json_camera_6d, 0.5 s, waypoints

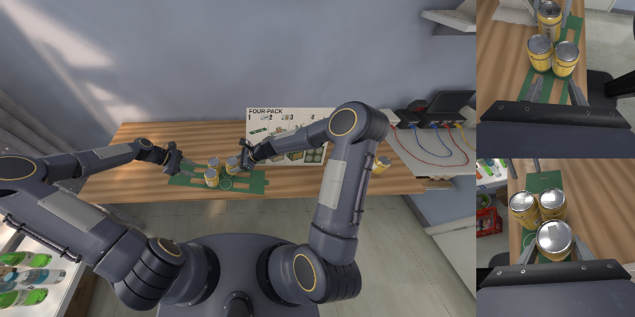R -25 31 775, -70 36 61, 12 -79 60, 64. L -211 50 737, 71 39 59, 7 80 -60, 48. Base. Head 0 53. Camera 718, 0 -60 -80
{"right": {"position": [-0.025, 0.031, 0.775], "rotation": [-0.700, -0.491, -0.519, 0.117, -0.795, 0.596], "gripper": 0.064}, "left": {"position": [-0.211, 0.050, 0.737], "rotation": [0.703, -0.463, -0.540, 0.065, 0.798, -0.599], "gripper": 0.048}, "base": [0.000, 0.000, 0.000], "head": [0.000, 0.923]}

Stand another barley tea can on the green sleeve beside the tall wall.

{"right": {"position": [-0.024, 0.031, 0.774], "rotation": [-0.698, -0.493, -0.519, 0.117, -0.794, 0.596], "gripper": 0.055}, "left": {"position": [-0.222, 0.052, 0.785], "rotation": [0.705, -0.354, -0.615, -0.118, 0.796, -0.594], "gripper": 0.048}, "base": [0.000, 0.000, 0.000], "head": [0.000, 0.923]}
